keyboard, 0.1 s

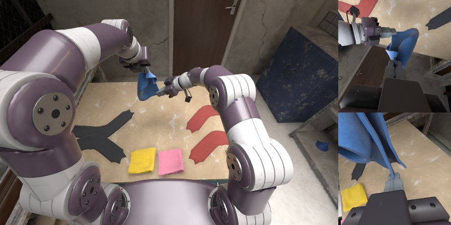R -51 530 543, -73 64 23, 31 1 95, 3. L -99 351 499, 14 83 54, -99 14 5, 8. Base. Head 0 52. Camera 1598, 0 79 62, 100 0 0

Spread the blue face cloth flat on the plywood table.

R> x3
